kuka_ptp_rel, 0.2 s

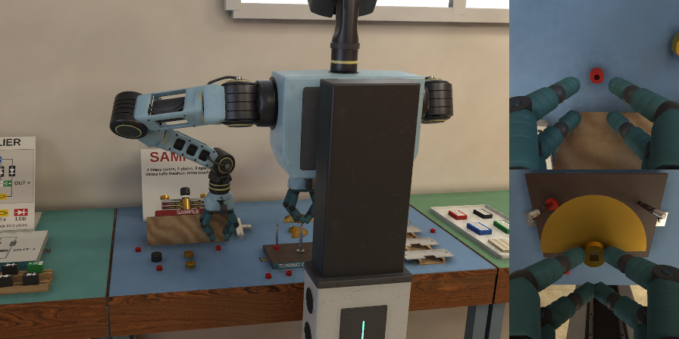R joints 73 10 -103 121 -108 83 23, 219 32 125, -8 1 -100, 1 -100 -1, 15, tips 19 -15 130, 19 16 130, -19 5 127, -19 -5 127. L joints 76 67 -117 125 -126 60 160, 340 247 45, 9 0 -100, 0 100 0, 25, tips 19 20 131, 19 -20 131, -19 -21 131, -19 20 131. Torso joints 758. Base. Camera -1211 458 666, 95 -19 -26, -19 -98 2

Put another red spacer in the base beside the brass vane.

R: PTP_REL {A1 -0.06, A2 0.29, A3 -0.20, A4 -0.04, A5 -0.17, A6 -0.21, A7 -0.27}
R: GRIP(0.2)
L: PTP_REL {A1 -0.34, A2 -0.43, A3 -0.05, A4 -0.92, A5 -0.04, A6 -0.55, A7 -0.22}
L: GRIP(24.7)
